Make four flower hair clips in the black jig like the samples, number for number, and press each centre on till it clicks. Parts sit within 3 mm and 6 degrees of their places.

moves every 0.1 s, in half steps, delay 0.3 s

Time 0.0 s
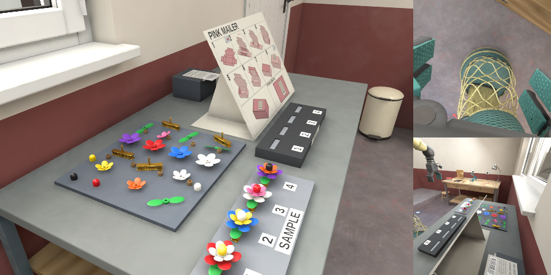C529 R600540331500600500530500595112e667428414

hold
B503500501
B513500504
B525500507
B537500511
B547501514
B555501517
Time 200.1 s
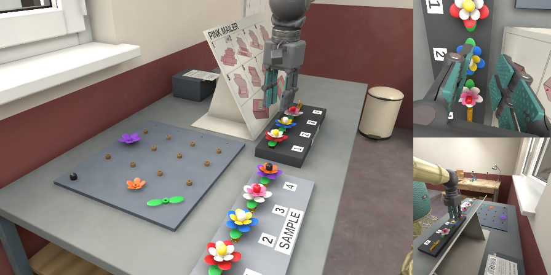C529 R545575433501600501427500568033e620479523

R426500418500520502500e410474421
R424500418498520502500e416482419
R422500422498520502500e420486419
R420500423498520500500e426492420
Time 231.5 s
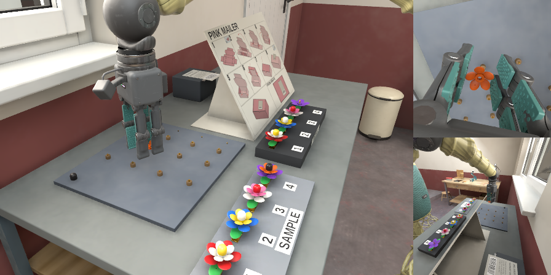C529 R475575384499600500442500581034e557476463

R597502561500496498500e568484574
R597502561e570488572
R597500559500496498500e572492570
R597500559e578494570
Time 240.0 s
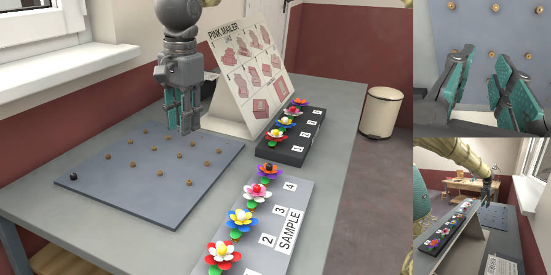C529 R487575403501600500425501566030e568474480

R394498466500496504500
R394498468500496502500
R392504468502496502500
R394512466502496502500e445562411
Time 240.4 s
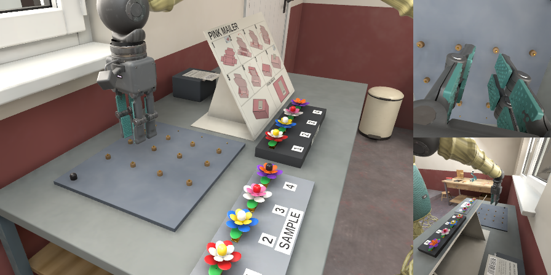C529 R464575394501600500423501564030e555482465

R407526471502496504500
R425542480500496504500
R453544489500496504500
R476538497
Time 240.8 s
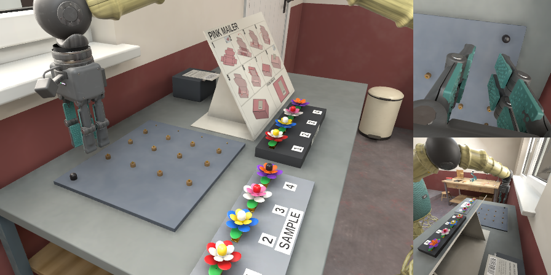C529 R442576386502600500421502561030e542493446

R492522504
R498506504502500502500
R498500502
hold
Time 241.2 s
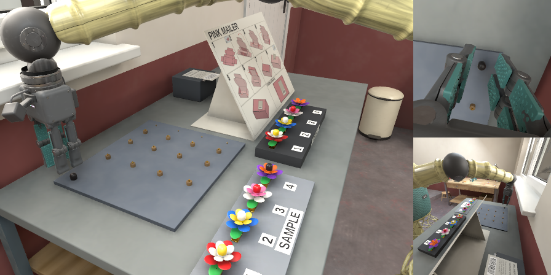C529 R431585382501600499419501559030e537504436

hold
hold
hold
R500496502
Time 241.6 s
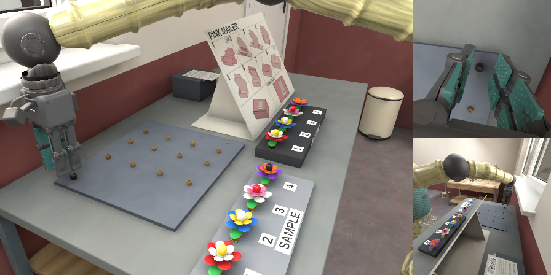C529 R431586382500600500419500559030e536505435

hold
hold
hold
R502508498500500500494
R502516498
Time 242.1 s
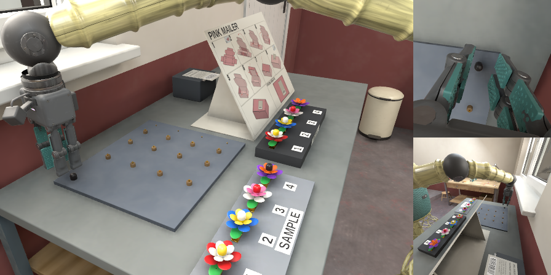C529 R431586383500600500419500559030e536504436

R500526498
R500532498
R500530498500498500500e496520504
R502524500
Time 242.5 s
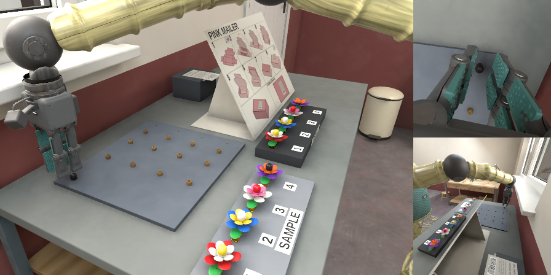C529 R431588383500600500419500559024e536505436

R502514500
R500504500
hold
R500498500500500500477
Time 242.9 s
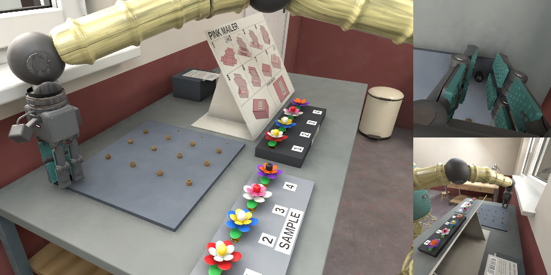C529 R431594382500600500419500559023e535509436

hold
hold
hold
hold
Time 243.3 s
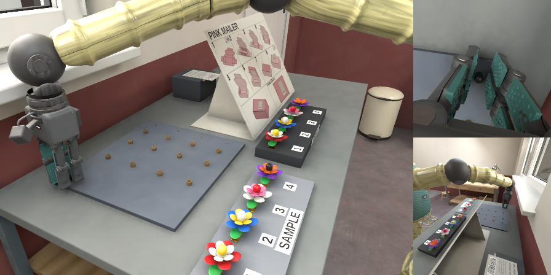C529 R431594382500600500419500559014e535509436

hold
R500484500
R500468500
R500444500
R504428500
